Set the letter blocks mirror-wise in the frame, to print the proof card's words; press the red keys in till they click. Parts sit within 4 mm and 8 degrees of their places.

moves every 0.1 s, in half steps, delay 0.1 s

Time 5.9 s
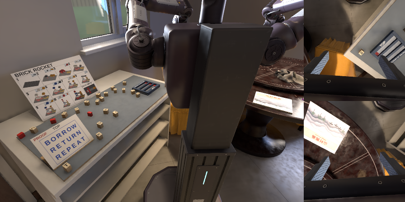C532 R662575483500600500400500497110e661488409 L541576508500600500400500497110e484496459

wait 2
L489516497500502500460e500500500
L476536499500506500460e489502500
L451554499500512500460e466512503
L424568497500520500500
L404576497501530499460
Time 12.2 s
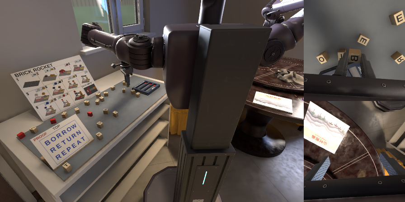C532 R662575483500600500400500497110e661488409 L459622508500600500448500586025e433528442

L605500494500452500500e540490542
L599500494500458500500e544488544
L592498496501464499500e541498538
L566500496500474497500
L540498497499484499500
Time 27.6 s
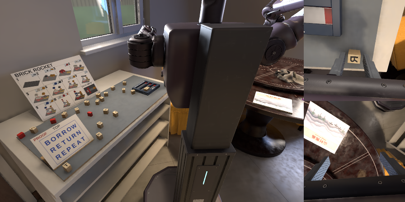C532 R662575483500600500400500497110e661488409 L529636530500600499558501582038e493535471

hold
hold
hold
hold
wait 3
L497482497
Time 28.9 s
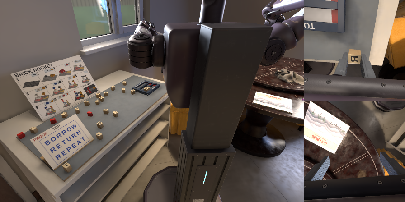C532 R662575483500600500400500497110e661488409 L528624530500600500552500585025e488528470

L450496476499434499500
L439498470499424499500
L432498469500420500500
L429500466500420500500e426504480
L429500466500420500500e435492477
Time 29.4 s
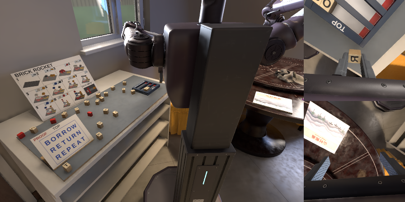C532 R662575483500600500400500497110e661488409 L515623524500600500494500600025e472530468

L429498466500420500500e438494475
L438498472500422500500e448496476
L448502476499426499500e465494482
L463506483499442501500
L477508489499462501500
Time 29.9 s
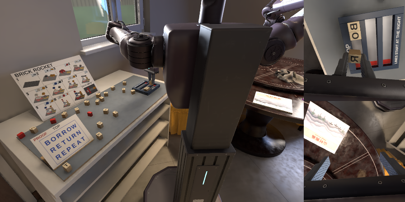C532 R662575483500600500400500497110e661488409 L497624516501600500428500569025e455528461

L490506493500482500500
hold
hold
hold
L499508496
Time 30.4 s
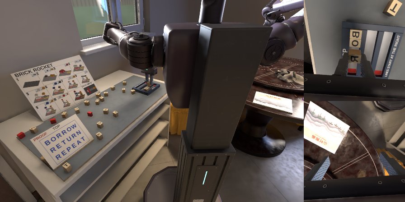C532 R662575483500600500400500497110e661488409 L495625515500600500417500556025e453529460

L499518496
L499520496
L500518497
L499514499
L497508497
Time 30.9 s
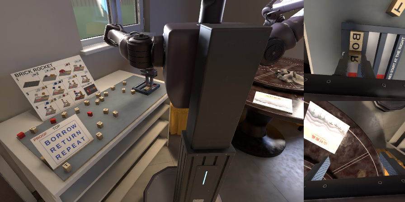C532 R662575483500600500400500497110e661488409 L495630514500600500417500556025e453531460

L496502499
L496502499
L496506496
L497510494
L497510494
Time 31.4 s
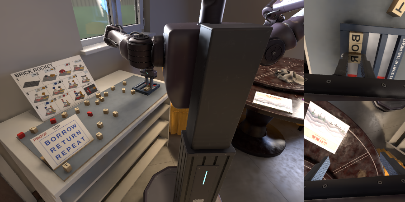C532 R662575483500600500400500497110e661488409 L494632514500600500417500556025e453532460

L497510494
hold
hold
hold
L496500496500500500510
L496500496500500500506
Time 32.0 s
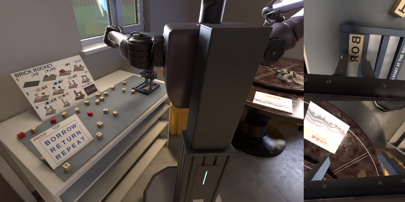C532 R662575483500600500400500497110e661488409 L494633514500600500417500556025e453533460

hold
hold
hold
hold
L499488499
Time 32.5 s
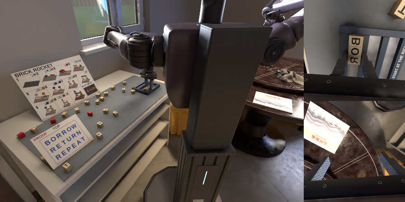C532 R662575483500600500400500497110e661488409 L494634513500600500417500556031e452534460

L500474500
L497468497500498500500
L489476494
L472486492500494500507
L448494487500490500500
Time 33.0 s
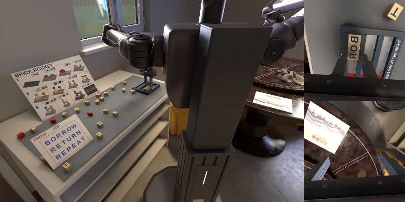C532 R662575483500600500400500497110e661488409 L491628513500600500416500554031e450531458

L424498480500484500500e458494469
L408500476500478500500
L401500477500474500500
L400500476500468500500
L401498477500466500500
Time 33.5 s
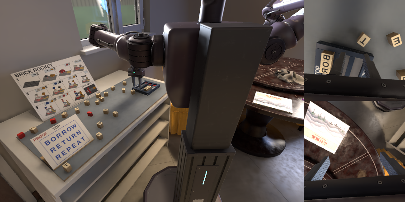C532 R662575483500600500400500497110e662487409 L470628508500600500407500537038e439530449

L402498476500466500500
L401498475500464500500e470500459
L401500475500464500500e472498460
L401498477500466500500
L401498477500468500500
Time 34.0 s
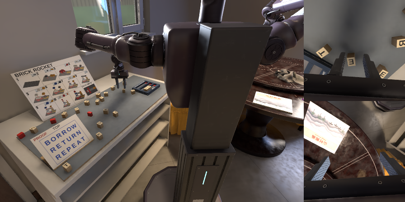C532 R661575483500600500400500497110e661487409 L442627502501600500400501504038e428531436

L404502477501474501500
L411502479501478501500
L428508482499484501500
L452514486499490501500
L473512493
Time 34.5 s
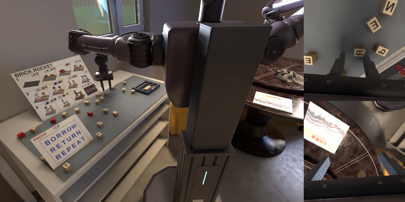C532 R661575483500600500400500497110e662487409 L419629497500600500402500482038e424533428

L490504496
hold
hold
hold
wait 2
L503498500
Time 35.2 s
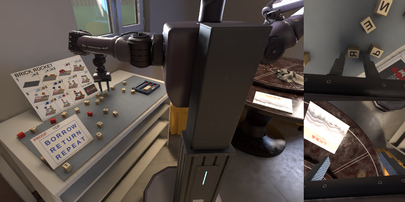C532 R661575483500600500400500497110e662487409 L416630496500600500402500481038e423534428

L506498500
hold
hold
hold
L500512497501498499500
L499522496
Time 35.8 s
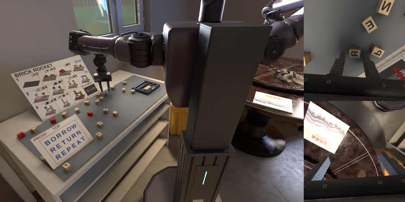C532 R661575483500600500400500497110e662487409 L417631497500600500402500481038e424534428

L499524496
L501518499
L501510499
hold
hold
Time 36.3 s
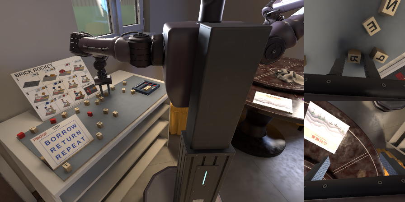C532 R661575483500600500400500497110e662487409 L417636496500600500402501481038e424536429

L500496497500500500462
hold
hold
hold
hold
hold
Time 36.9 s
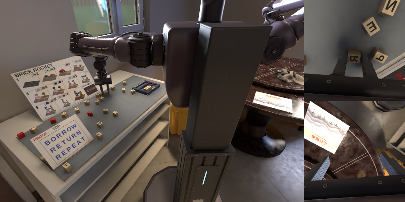C532 R661575483500600500400500497110e662487409 L417636496500600500402501480025e424536429

hold
hold
L501482499
L501462499
L504446499
L511444500500502500500
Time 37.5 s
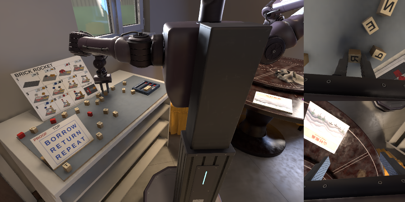C532 R661575483500600500400500497110e662487409 L417632496501600500402501480025e423534428

L535460507500506500500
L561482516500512500500
L585496523499518501500
L600498527500524500500e523490542
L606498527500528500500
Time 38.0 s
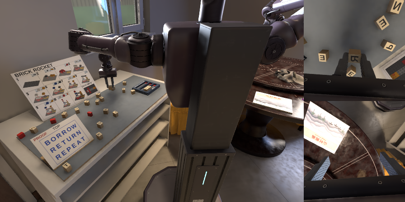C532 R661575483500600500400500497110e662487409 L429624500500600500401500489025e424532429

L605498525500532500500
L605500525499536499500
L603498527500536497500
L603498527501536499500e547492555
L603498527500536500500e552490558
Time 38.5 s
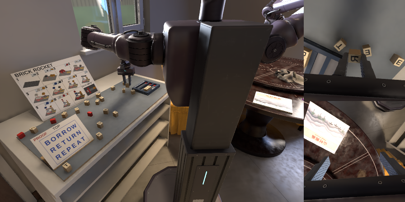C532 R661575483500600500400500497110e662487409 L458624508501600499402501520025e433531443

L605498528500534500500e562484559
L603500527500530500500e569486558
L598498527500526500500e568492551
L591498523501520499500
L566506515501512499500
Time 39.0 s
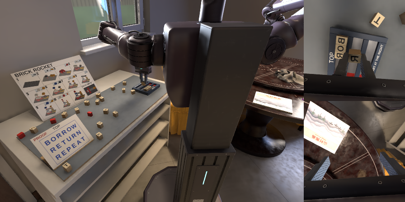C532 R662575483500600500400500497110e662487409 L487624516500600499413501549025e450528458

L541510510500508500500
L517506503
hold
L497500497501500499500
hold
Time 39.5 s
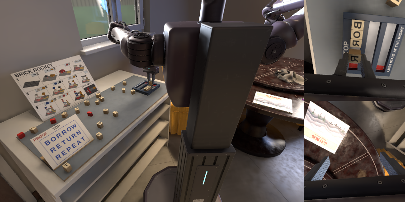C532 R662575483500600500400500497110e662487409 L498625519500600499417500555025e457529462

hold
L499508499
L499516501501500501500
L497520500
L499516499
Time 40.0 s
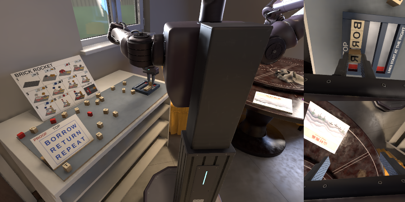C532 R662575483500600500400500497110e662487409 L498627519500600500417500555025e458530463

L497512497
L497508497
L497504497
L496502499
L494506497
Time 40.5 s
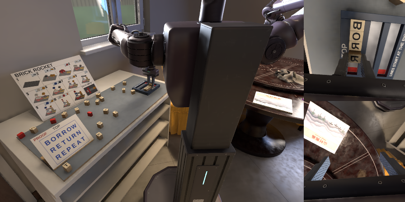C532 R662575483500600500400500497110e662487409 L498630519500600500417500555025e458532463

L494512494
L496516493
L497512497
L497504497
hold
